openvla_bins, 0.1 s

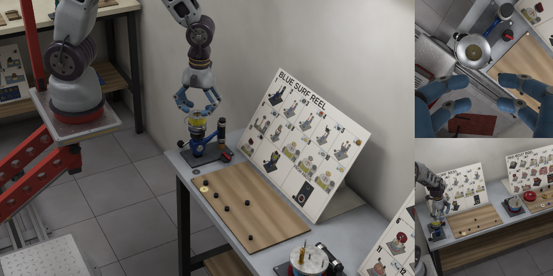R -30 -78 1686, -5 86 51, 94 21 -26, 36, tips 18 -26 131, 18 26 131, -18 25 130, -18 -25 131. Base. Camera 1105, 1 -82 -58

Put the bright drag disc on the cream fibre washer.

127 132 125 123 151 149 72 128 128 128 128 128 128 128 128 128 128 128 128 128 128 128
